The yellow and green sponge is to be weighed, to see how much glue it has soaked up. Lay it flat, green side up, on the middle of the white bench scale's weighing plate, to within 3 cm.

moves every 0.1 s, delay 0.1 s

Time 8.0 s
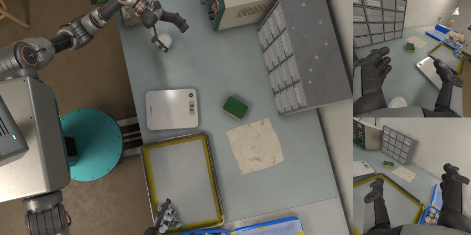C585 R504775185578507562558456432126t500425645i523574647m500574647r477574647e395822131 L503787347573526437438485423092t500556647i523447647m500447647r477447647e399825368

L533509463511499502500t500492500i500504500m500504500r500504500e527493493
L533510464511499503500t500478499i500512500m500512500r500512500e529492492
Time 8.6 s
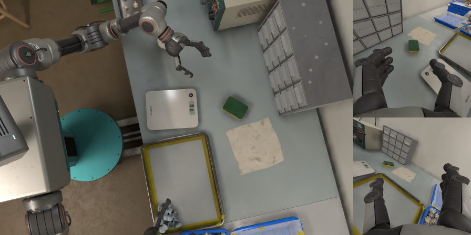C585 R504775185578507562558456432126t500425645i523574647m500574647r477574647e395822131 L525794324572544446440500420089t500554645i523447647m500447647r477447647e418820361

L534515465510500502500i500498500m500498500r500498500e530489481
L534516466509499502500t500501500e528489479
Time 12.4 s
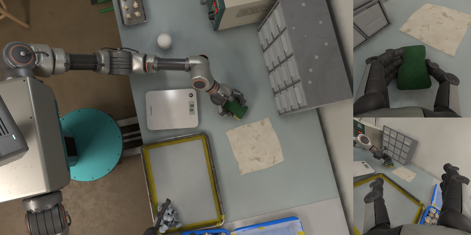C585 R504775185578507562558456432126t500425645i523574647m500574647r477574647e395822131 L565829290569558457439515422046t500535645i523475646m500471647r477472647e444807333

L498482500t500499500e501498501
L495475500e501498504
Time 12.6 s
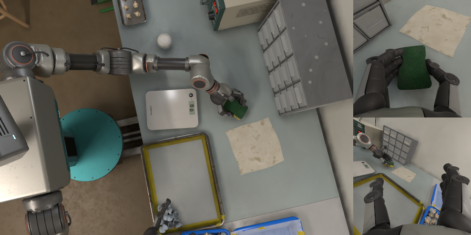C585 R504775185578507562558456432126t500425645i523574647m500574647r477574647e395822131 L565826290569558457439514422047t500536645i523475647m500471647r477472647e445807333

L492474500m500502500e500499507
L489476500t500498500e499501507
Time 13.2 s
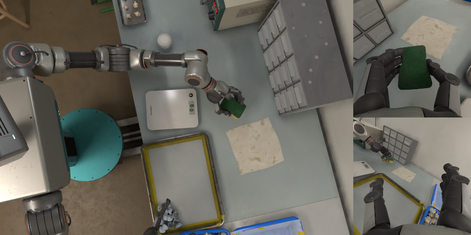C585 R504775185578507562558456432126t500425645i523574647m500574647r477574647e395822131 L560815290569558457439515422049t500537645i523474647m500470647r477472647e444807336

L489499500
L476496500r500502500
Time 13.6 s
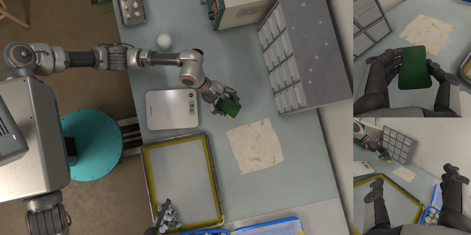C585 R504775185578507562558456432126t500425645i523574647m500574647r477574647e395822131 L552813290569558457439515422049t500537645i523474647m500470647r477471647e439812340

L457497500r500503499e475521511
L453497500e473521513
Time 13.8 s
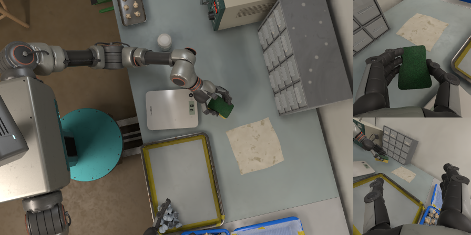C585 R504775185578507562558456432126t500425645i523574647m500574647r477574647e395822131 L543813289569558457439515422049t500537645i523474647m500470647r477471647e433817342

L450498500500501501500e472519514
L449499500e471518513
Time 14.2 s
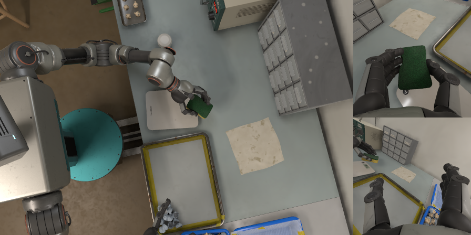C585 R504775185578507562558456432126t500425645i523574647m500574647r477574647e395822131 L521812289569558457439515422049t500537645i523474647m500470647r477471647e420825348

L451506500e467514511
L453508500e466513511
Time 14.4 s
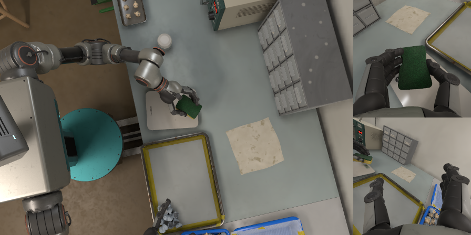C585 R504775185578507562558456432126t500425645i523574647m500574647r477574647e395822131 L510813289569558457439515422049t500537645i523474647m500470647r477471647e412828350

L459512500e467512509
L467515500e469510507
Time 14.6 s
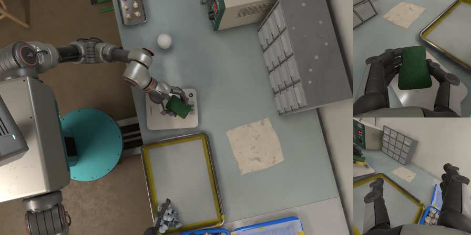C585 R504775185578507562558456432126t500425645i523574647m500574647r477574647e395822131 L501815289569558457439515422049t500537645i523474647m500470647r477471647e405831352

L477518500e473508505
L485520499e477506503
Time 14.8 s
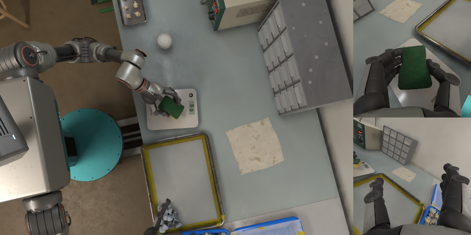C585 R504775185578507562558456432126t500425645i523574647m500574647r477574647e395822131 L495819289569558457439515422049t500537645i523474647m500470647r477471647e399833353

L492518500e484504502
L497513500e490503501
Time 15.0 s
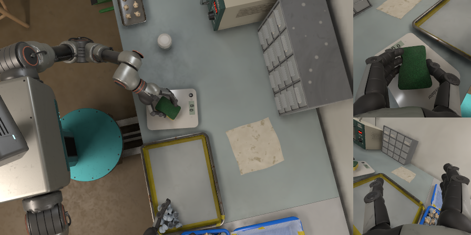C585 R504775185578507562558456432126t500425645i523574647m500574647r477574647e395822131 L493823289569558457439514422049t500537645i523474647m500470647r477471647e395834354

L499507500
hold
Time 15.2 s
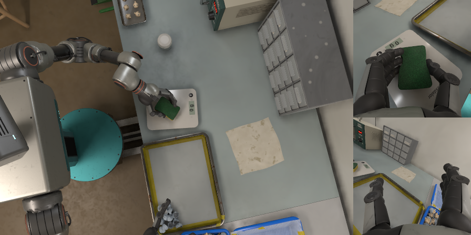C585 R504775185578507562558456432126t500425645i523574647m500574647r477574647e395822131 L493825289569558457439514422049t500537645i523474647m500470647r477471647e394835354

hold
hold
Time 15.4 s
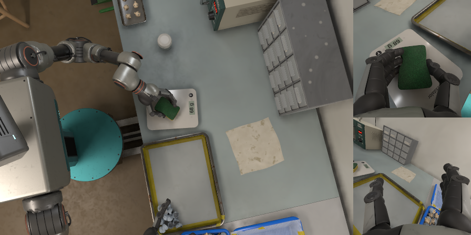C585 R504775185578507562558456432126t500425645i523574647m500574647r477574647e395822131 L493825289569558457439514422049t500537645i523474647m500470647r477471647e393835354

Lt500499500i500498500m500501500r500501500
Lt500503500i500491500m500494500r500494500
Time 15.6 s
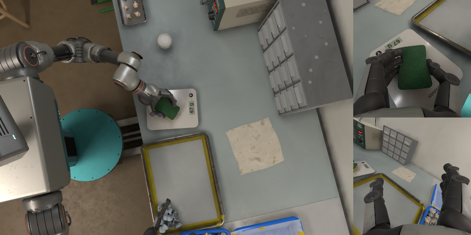C585 R504775185578507562558456432126t500425645i523574647m500574647r477574647e395822131 L493825289569558457439514422050t500538645i523474647m500470647r477471647e394835354

Lt500508500i500483500m500487500r500486500
Lt500509500i500482500m500485499r500484499
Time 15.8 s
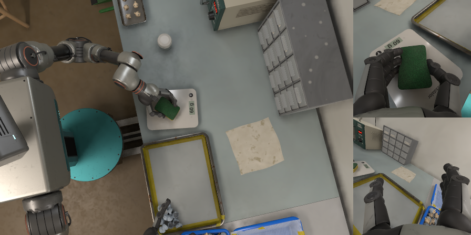C585 R504775185578507562558456432126t500425645i523574647m500574647r477574647e395822131 L493825289569558457439514422059t500541645i523467647m500464647r477465647e394835354

Lt500509500m500487499
Lt500505499m500493499
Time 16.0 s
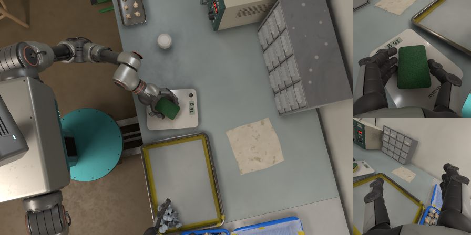C585 R504775185578507562558456432126t500425645i523574647m500574647r477574647e395822131 L493825289569558457439514422072t500546645i523456647m500456647r477456647e394835354

Lm500498500
hold
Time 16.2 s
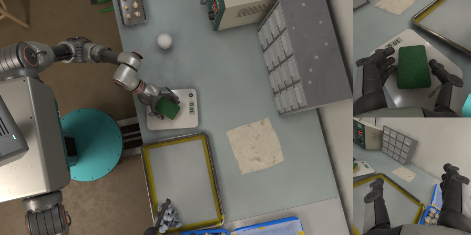C585 R504775185578507562558456432126t500425645i523574647m500574647r477574647e395822131 L493825289569558457439514422077t500548645i523454647m500453647r477454646e394835354

L500496501t500505500i500494500m500495500r500494500
L498488502t500507500i500493500m500494500r500493500
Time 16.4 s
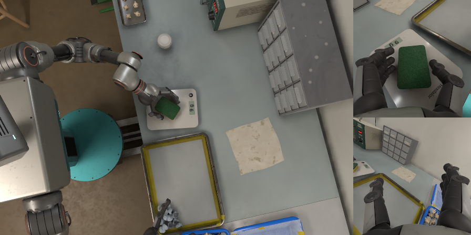C585 R504775185578507562558456432126t500425645i523574647m500574647r477574647e395822131 L493824289569558457439514422078t500549645i523453647m500453647r477453646e394834354

L496479503m500494500
L495472503499500499500
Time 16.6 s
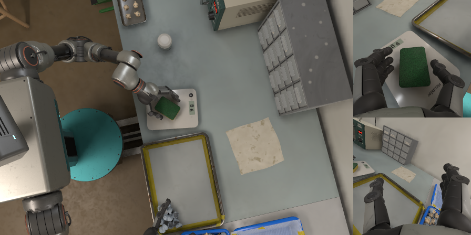C585 R504775185578507562558456432126t500425645i523574647m500574647r477574647e395822131 L492820290569558457439514422087t500553645i523448647m500448647r477448646e396833355

L495465503t500503500i500497500m500497500r500497500e516494501
L495459503499500498500t500508500i500492500m500493500r500493500e522492500
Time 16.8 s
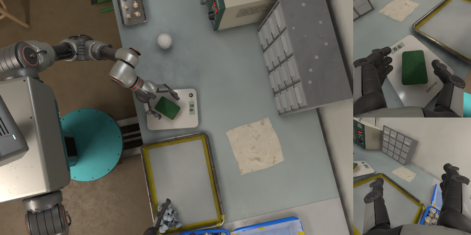C585 R504775185578507562558456432126t500425645i523574647m500574647r477574647e395822131 L491812291569557456439514422090t500554645i523447647m500447647r477447646e399832355

L495455502t500514500i500487500m500487500r500487500e528489501
L496455502499500499500t500517500i500487500m500487500r500484500e531486501
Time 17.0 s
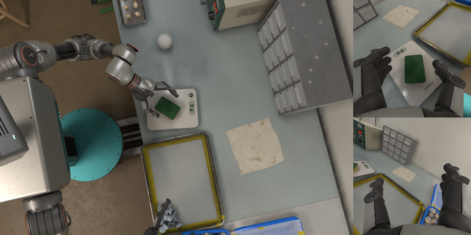C585 R504775185578507562558456432126t500425645i523574647m500574647r477574647e395822131 L490803291570556456439515422101t500560645i523441647m500441647r477441647e405830356

L498459502499500499500t500512501i500489500m500488500r500485500e530485500
L498466501i500491500m500491500e528486499
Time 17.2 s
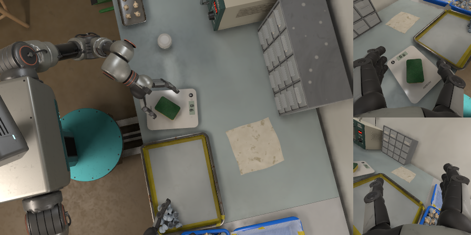C585 R504775185578507562558456432126t500425645i523574647m500574647r477574647e395822131 L489793292571555455439515422120t500570645i523433647m500432647r477430646e412826356

L499476501500500499500t500505500i500493500m500494500e520490499
L500489500t500504500m500497500
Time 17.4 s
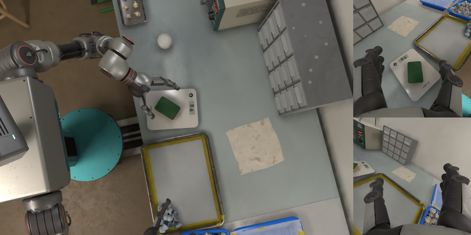C585 R504775185578507562558456432126t500425645i523574647m500574647r477574647e395822131 L489788292571555455439515422126t500572646i523427647m500427647r477426646e417824355

Lt500504499i500499500
hold
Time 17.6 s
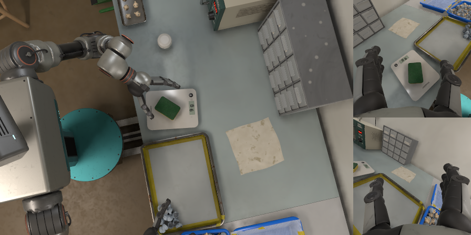C585 R504775185578507562558456432126t500425645i523574647m500574647r477574647e395822131 L489787292571554455439515422126t500575645i523425647m500426647r477426646e417823355

hold
L500500500
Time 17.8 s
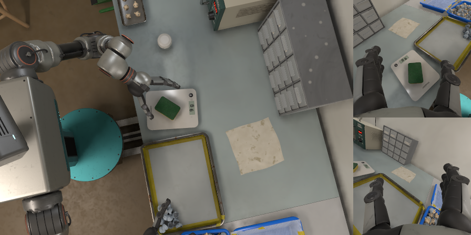C585 R504775185578507562558456432126t500425645i523574647m500574647r477574647e395822131 L489787292571554455439515422126t500575645i523426647m500426647r477426646e417823355

hold
hold
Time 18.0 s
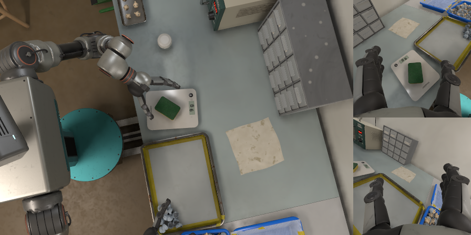C585 R504775185578507562558456432126t500425645i523574647m500574647r477574647e395822131 L489787292571554455439515422126t500576645i523426647m500426647r477426646e417823355

hold
hold
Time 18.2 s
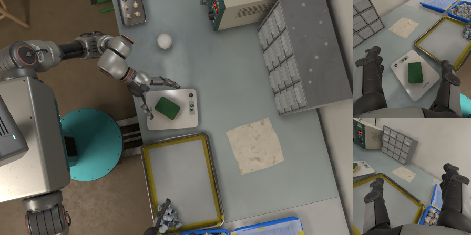C585 R504775185578507562558456432126t500425645i523574647m500574647r477574647e395822131 L489787292571554455439515422126t500576645i523426647m500426647r477426646e417823355

done
